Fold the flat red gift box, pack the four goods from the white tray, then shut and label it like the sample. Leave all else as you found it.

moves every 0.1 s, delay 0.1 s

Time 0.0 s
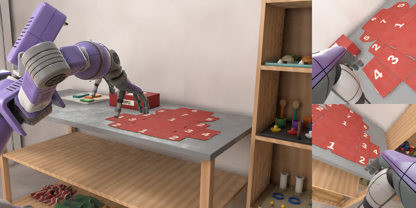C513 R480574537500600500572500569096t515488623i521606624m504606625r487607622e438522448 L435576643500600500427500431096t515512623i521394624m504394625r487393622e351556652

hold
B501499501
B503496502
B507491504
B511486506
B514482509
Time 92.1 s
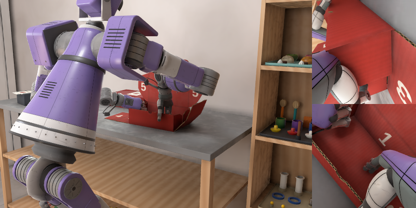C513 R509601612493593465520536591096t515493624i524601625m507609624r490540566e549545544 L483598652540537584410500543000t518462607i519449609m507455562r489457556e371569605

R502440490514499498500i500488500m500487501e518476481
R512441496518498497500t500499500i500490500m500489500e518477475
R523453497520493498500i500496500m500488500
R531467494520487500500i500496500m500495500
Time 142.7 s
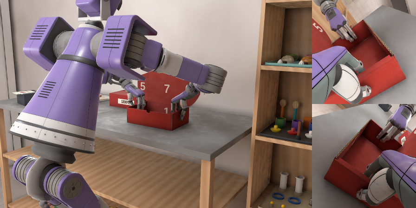C513 R529599618502600502413501550005t515535624i522555624m505555622r489544556e555542536 L476599649508600497413508549003t516464622i526447625m504446623r490456555e391548629

Rt500499500i500502500m500502500 L500524502500500504500t501481493i496510496
Rt500498500i500503500m500503500 L499524502t501482494m500507497
Rt500492499i501508500m500509501r500499502 Lt501482494i499509496
Rt500493500i501508501m501509502r501498505 Lt501483494
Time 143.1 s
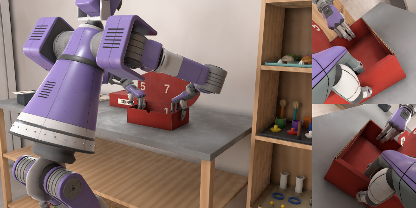C513 R529599618502600502413500550010t515533624i522558624m505558622r489544556e555542536 L477600650506600500413506550004t516466623i523447625m505446623r490457554e392548629

Rt500495500m501506502r501496510 Li498508497
Ri501502501r501497509 Lm500506498
Rm501500501r501495511 L498523502497499503500
Rt500501500r500497511
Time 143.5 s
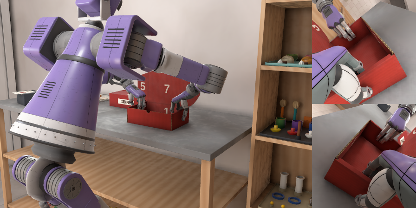C513 R529599618502600503414500550025t515527624i523566625m506566624r490542559e555542535 L477600650506600500413505550004t517466623i524447625m506447623r490457554e392548629

Rr500498513
Rr500500512
R503518497496501502500i500501500r500500511 L498521502
R501514499497503503500r500501511 L498517501
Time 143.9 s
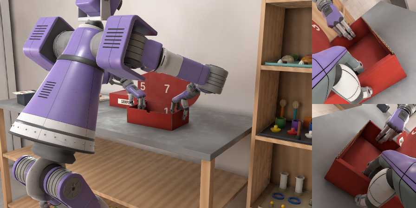C513 R530598617501600504414499551024t515527624i524566625m506566625r490539564e555542535 L477600650506600501413505549004t517466623i523448625m506447623r490457553e392548629

R499508501498504504500 L498513501
R499502501499503506500r499502510 L499509501e501498501
R500493501500501507500r499503507 L499505501
R499475501501500506500 L499503501
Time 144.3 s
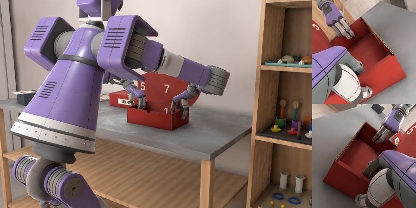C513 R529597617496600505416494555024t515527624i524567625m506566625r490538570e556543532 L477600650505600499413504549004t516466623i523447625m506447624r490457554e391547630

R499456501501500504500r500501498 L497502502t501483495m500506497
R501449498r500500494e508477497 L489501505
R506454492500501501500r500500493e509477492 L479502510
R515470477500505501500r500500494e511484473 L467502516499500501500
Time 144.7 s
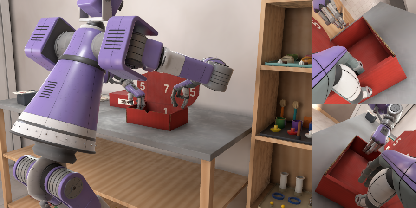C513 R529581617491599506417489555024t515527624i524567625m506566625r490541572e559537530 L475599650504600498413504549005t516466624i523447625m506446624r490456555e390546630

R524487463500509501500 L459502520499501501500
R529497457501510501500 L457502520
R529501456501510501500 L457502520499501500500
R529503456500510501500 L456502521
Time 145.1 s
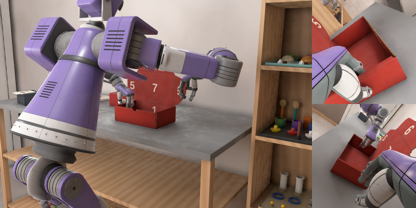C513 R539572604491599509424487563024t515528624i524567625m506566625r490541566e563532513 L458599658504600498413504550005t516466624i523447625m506446624r490456555e381544628

R530502455500510501500 L456502522499501501500
R530502455500510501500 L456502522
R530502455500510501500 L458502520500501500500e491493499
R530502456500510501500 L466502516e494493500
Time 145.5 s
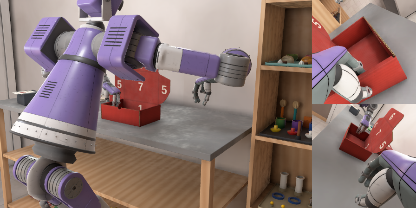C513 R553572584491599511435486574024t515528624i524567625m506566625r490541566e563528491 L439599667504600498414504551005t516466624i523447625m506446624r490456555e375542626

R529501457500510501500 L477502511
R530501455500511501500 L488502506499500501500
R530502455501511500500
R530502456501510500500
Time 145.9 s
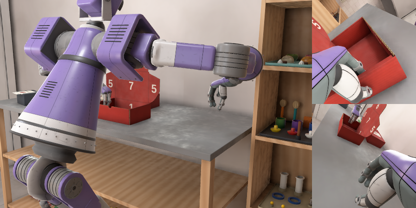C513 R566572565492599514448484584024t515528624i524567625m506566625r490541566e558519473 L428599672504600498415505552005t516466624i523447625m506446624r490456555e373540626

R527501460500509501500
R516501477
R504501493
hold
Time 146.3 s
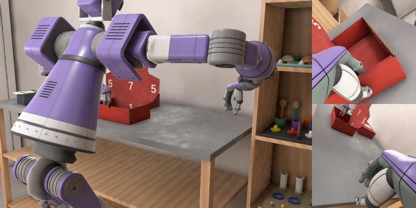C513 R577573550493598516459483589024t515527624i524567625m506566625r490541566e553512464 L428599672504600498415505552005t516466624i523447625m506446624r490456555e373540626

hold
Lt501488496i499506498m499505498
L501501500t500497499i500502499m500501499
Lt500501500i500499500m500499500
Lt500501500i500499500m500499500
Lt500502500i500498500m500498500
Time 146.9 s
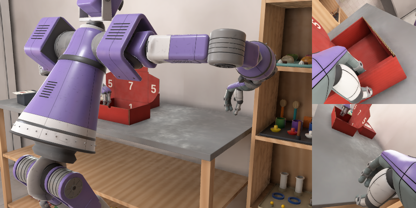C513 R577573550493599515458483589024t515527624i524567625m506566625r490541566e553512464 L428599672504600498415504552008t516468624i524445625m506445624r490456555e373539626

Lt500502500i500497500m500497500
Lt500506500i500492500m500492500r500501502
L500501500t499511500i500485500m500487501r500502505
Lt499515500i500482500m500483501r500504507
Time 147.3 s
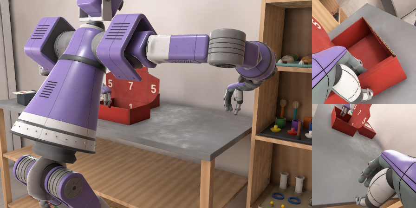C513 R577573550493599515458483589024t515527624i524567625m506566625r490541566e553512464 L428599672504600498415505552017t516471624i524440625m506439624r490457556e373539626

Lt499517500i500480500m500481501r500502510
Lt500518500i500481500m500481500
Lt500519500i500482500m500481500r500500508
Lt500512500r500500508
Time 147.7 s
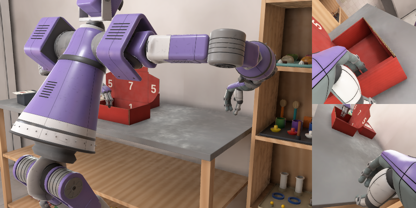C513 R577573550493599515458483589024t515527624i524567625m506566625r490541566e553512464 L428598672504600498414505552060t515492624i524416626m506416625r490460563e373539626

Lt500505500r500499509
Li500498500
hold
Lr500498506
L501505499
Lr500498505
L501504499
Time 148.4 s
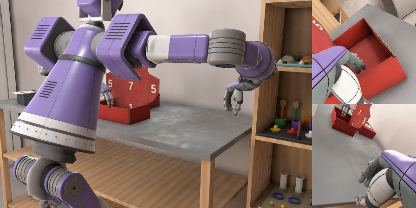C513 R577573550493599515458483589024t515527624i524567625m506566625r490541566e553512464 L428598672505600498414505551078t515500624i524407626m506407625r490460567e373539626

L501498499
L500475500499501501500r499498504
L495452503499500501500
L483449506499493501500r500501496
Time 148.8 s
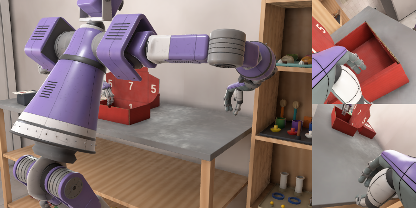C513 R577573550493599515458483589024t515527624i524567625m506566625r490541566e553512464 L428590672504600498415505552078t515500624i524407626m506407625r490459572e372538626

L471460509500485501500r500501495
R500500500 L460472513500478501500
L452479515500474501500
L449482516500473501500r500500499
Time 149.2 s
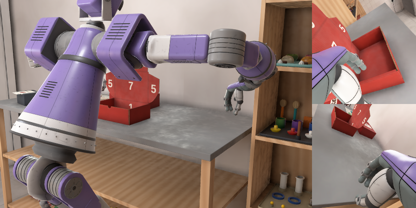C513 R577573550493599515458483589024t515527624i524567625m506566625r490541566e553512464 L413574677503600498404503528078t515500624i524407626m506407625r490459567e362529623

L451482516500473501500
L451483516500473502500
L450483516500473502500
L450483516500474502500
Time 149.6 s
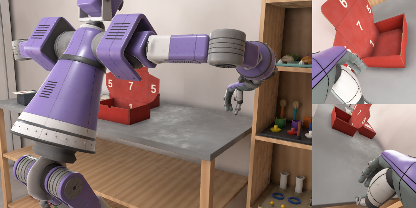C513 R577573550493599515458483589024t515527624i524567625m506566625r490541566e553512464 L391566683501600499401501487078t515500624i524407626m506407625r490459566e350521614

L453484515501476502500
L474491508501486501500
hold
hold
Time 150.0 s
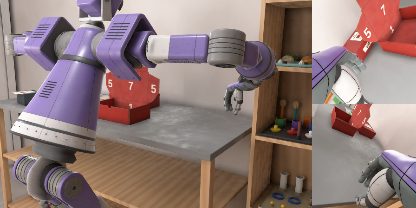C513 R577573550493599515458483589024t515527624i524567625m506566625r490541566e553512464 L375561688500600500409500459078t515500624i524407626m506407625r490459566e345515608

hold
L500501500
hold
B500501499
B499503498
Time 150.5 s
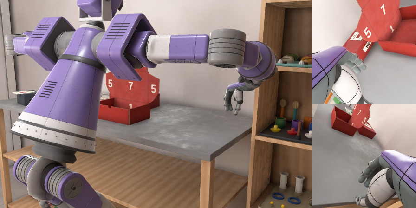C513 R577573550493599515458483589024t515527624i524567625m506566625r490541566e553512464 L375561688500600500408500460078t515500624i524407626m506407625r490459566e345515608

B499506497
B498508495
B497511493
B497514491
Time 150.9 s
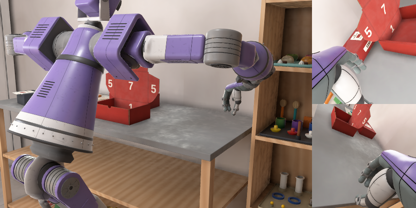C513 R575573549493599515459483590024t515527624i524567625m506566625r490541566e550512464 L375561689500600500408500461078t515500624i524407626m506407625r490459566e344515610

B497517490
B496520488
B495522487
B495524486
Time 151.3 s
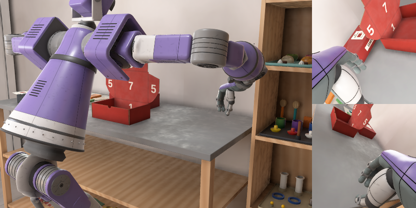C513 R568573547493599516462483591024t515527624i524567625m506566625r490541566e541512463 L373561695500600500407500464078t515500624i524407626m506407625r490459566e340515616

B494526484
B494529483
B493531482
B493532481
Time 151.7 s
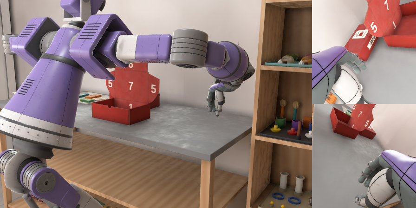C513 R558573545494599516467483593024t515527624i524567625m506566625r490541566e528512463 L370561702500600500405500469078t515500624i524407626m506407625r490459566e334515625

B493534479
B493535479
B493536478
B492537478
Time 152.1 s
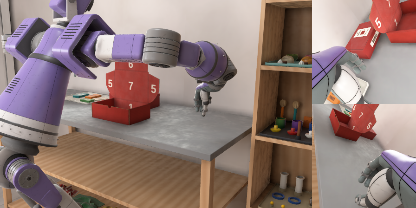C513 R545573544495599516473483595024t515527624i524567625m506566625r490541566e510512463 L367561712500600500403500475078t515500624i524407626m506407625r490459566e326515637

B492537477
B492539477
B492539476
B492540476
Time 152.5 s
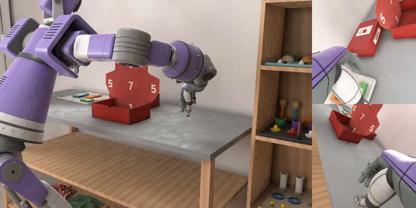C513 R531573542496599517480483596024t515527624i524567625m506566625r490541566e490512465 L365561723500600500402500482078t515500624i524407626m506407625r490459566e319515651

B492539477
B492539477
B492538477
B492539476
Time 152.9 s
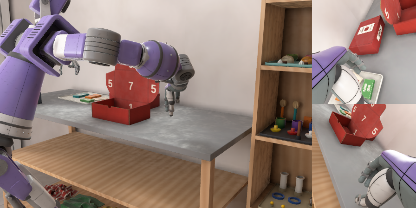C513 R516573543498599517487483598024t515527624i524567625m506566625r490541566e469512468 L364561734500600500401500489078t515500624i524407626m506407625r490459566e312515666

B492538477
B493536478
B493534480
B493533480
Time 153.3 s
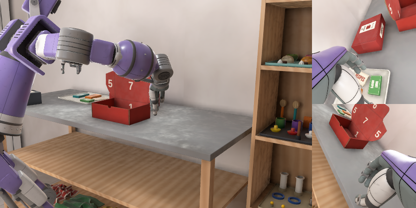C513 R501573544499599517494483598024t515527624i524567625m506566625r490541566e450512472 L363561746500600500400500496078t515500624i524407626m506407625r490459566e307515681

B493531481
B494529483
B494528484
B495526484
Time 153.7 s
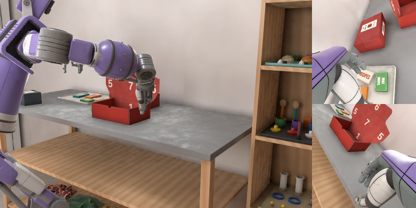C513 R490573545500599517499483599024t515527624i524567625m506566625r490541566e434512477 L363561755500600500400500501078t515500624i524407626m506407625r490459566e304515693

B495524485
B495521487
B496519489
B497516490
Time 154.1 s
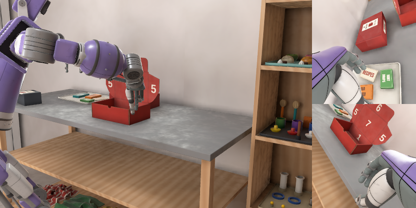C513 R481573547500599517503483599024t515527624i524567625m506566625r490541566e422512481 L364561761500600500400500506078t515500624i524407626m506407625r490459566e301515703

B497513492
B497511494
B498508496
B499505497
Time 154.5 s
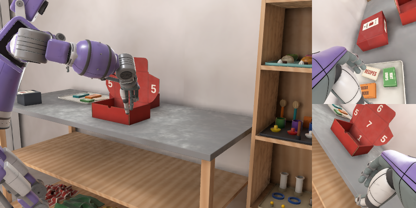C513 R476573548501599517506483598024t515527624i524567625m506566625r490541566e415512484 L364561765500600500400500508078t515500624i524407626m506407625r490459566e300515709

hold
hold
B500501499
B500502499
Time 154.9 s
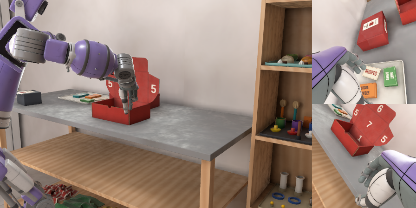C513 R476573548501599517506483598024t515527624i524567625m506566625r490541566e414512485 L364561766500600500400500508078t515500624i524407626m506407625r490459566e300515710

B499503498
B499504498
B499505497
B499506497
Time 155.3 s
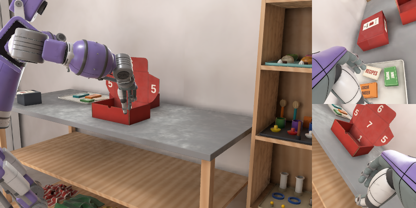C513 R475573548501599517507483598024t515527624i524567625m506566625r490541566e412512485 L364561767500600500400500509078t515500624i524407626m506407625r490459566e300515711

B498506496
B498507496
B498508495
B498508495
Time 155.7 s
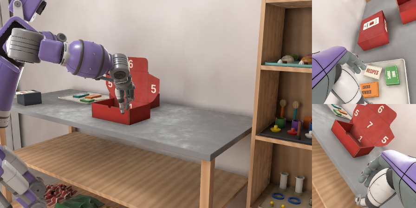C513 R472573549501599517508483598024t515527624i524567625m506566625r490541566e409512487 L364561769500600500401500510078t515500624i524407626m506407625r490459566e299515714

B498509495
B498509494
B498509494
B498510494
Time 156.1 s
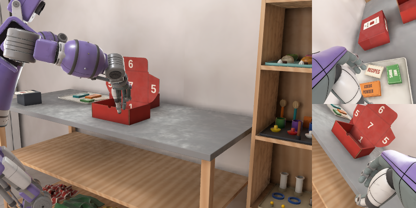C513 R469573550501599517510483598024t515527624i524567625m506566625r490541566e405512488 L365561771500600500401500512078t515500624i524407626m506407625r490459566e299515718

B498510494
B498510494
B498511494
B498511494
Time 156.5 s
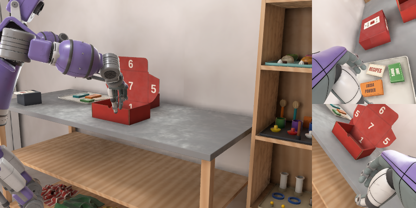C513 R465573551502599517511483598024t515527624i524567625m506566625r490541566e400512491 L365561774500600500401500514078t515500624i524407626m506407625r490459566e299515722

B498510493
B497510494
B497510494
B498510494
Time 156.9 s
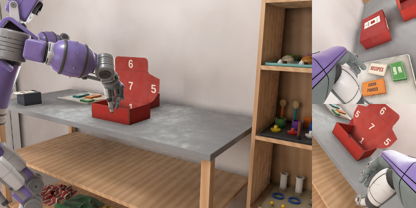C513 R461573552502599517513483598024t515527624i524567625m506566625r490541566e395512493 L366561777500600500401500516078t515500624i524407626m506407625r490459566e298515726

B498509494
B498508495
B498508496
B499508496
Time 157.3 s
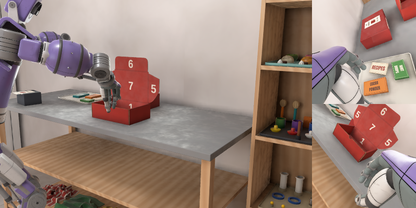C513 R458573553502599517515483597024t515527624i524567625m506566625r490541566e391512495 L366561780500600500402500517078t515500624i524407626m506407625r490459566e298515730

B499507495
B499506496
B498505497
B499505497
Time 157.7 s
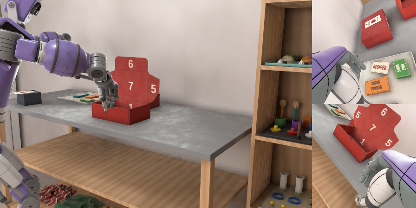C513 R456573554502599517516483597024t515527624i524567625m506566625r490541566e388512497 L367561782500600500402500519078t515500624i524407626m506407625r490459566e298515733

B499504497
B499503498
hold
hold
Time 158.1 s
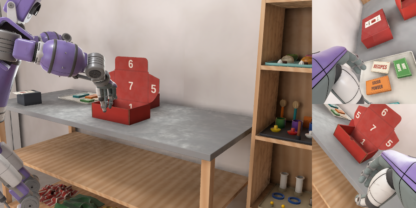C513 R454573554503599517517483597024t515527624i524567625m506566625r490541566e386512498 L367561783500600500402500519078t515500624i524407626m506407625r490459566e297515735

hold
hold
hold
hold
hold
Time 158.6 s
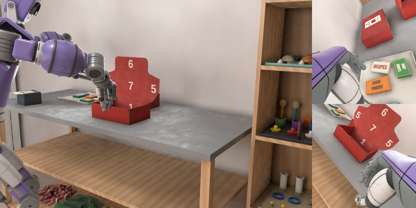C513 R454573554503599517517483597024t515527624i524567625m506566625r490541566e386512498 L367561783500600500402500519078t515500624i524407626m506407625r490459566e297515735

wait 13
L519520499507508497500t500502500i500498500m500498500
L538541499514516493500t500503500i500497500m500497500
L543552498517518492500
L536555499516516493500m500499500
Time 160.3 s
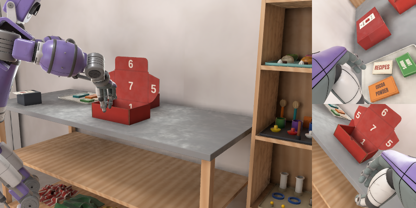C513 R454573554503599517517483597024t515527624i524567625m506566625r490541566e386512498 L378572783507599513406502534082t515502624i524405626m506404625r490459566e301519736

L521559499511512494500
L509561499507507496500
L502538500504503498500
hold
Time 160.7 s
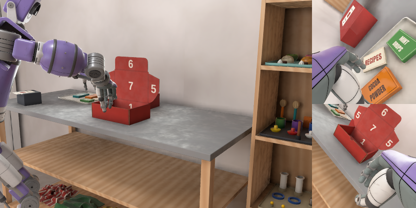C513 R454573554503599517517483597024t515527624i524567625m506566625r490541566e386512498 L386597783516595525413502548084t515503624i524404626m506404625r490459566e309531736

L500500500
hold
hold
hold
L499499500
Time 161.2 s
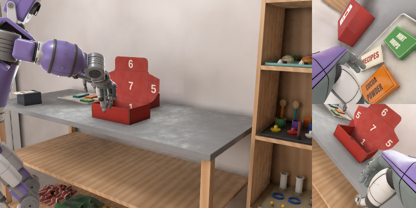C513 R454573554503599517517483597024t515527624i524567625m506566625r490541566e386512498 L386598783517595526413502549084t515503624i524404626m506404625r490459566e309532735

L498498500
L499499500
hold
hold
L500510500t500499500i500501500m500501500
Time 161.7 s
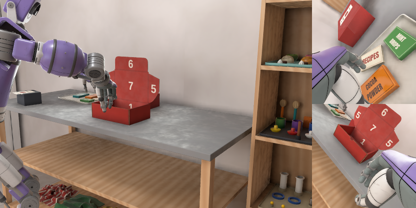C513 R454573554503599517517483597024t515527624i524567625m506566625r490541566e386512498 L386597783517595526413502549084t515503624i524404626m506404625r490459566e309532735

L501519500
L501521500
L500516501
L500509500
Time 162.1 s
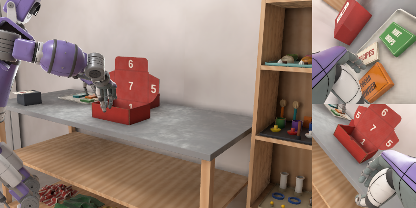C513 R454573554503599517517483597024t515527624i524567625m506566625r490541566e386512498 L386604784517595526413502549082t515502624i524405626m506405625r490459566e311535735

L500503499
hold
hold
Lt500497500i500502500m500503500
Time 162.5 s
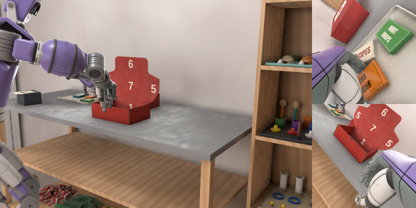C513 R454573554503599517517483597024t515527624i524567625m506566625r490541566e386512498 L386606783517595526413502549082t515502624i524405626m506405625r490459566e312537735

Lt500495500i500504500m500505500
Lt500495500i500504500m500505500
Lt500495500i500504500m500505500
Lt500495500i500504500m500505500
Lt500495500i500504500m500505500
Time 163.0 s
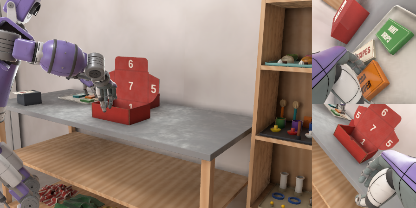C513 R454573554503599517517483597024t515527624i524567625m506566625r490541566e386512498 L386606783517595526413502549072t515496624i524409626m506410625r490459566e312537735

Lt500495500i500504500m500505500
Lt500495500i500504500m500505500
Lt500496500i500505500m500505500
Lt500496500i500505500m500505500
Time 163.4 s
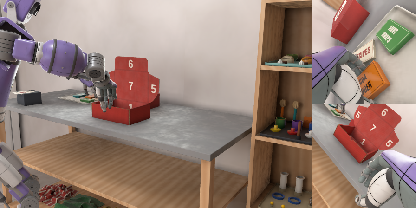C513 R454573554503599517517483597024t515527624i524567625m506566625r490541566e386512498 L386606783517595526413502549061t515491624i524414625m506416625r490459566e312537735

Lt500496500i500505500m500505500
Lt500501500i500505500m500500499
Li500505500m500499500
Li500505500
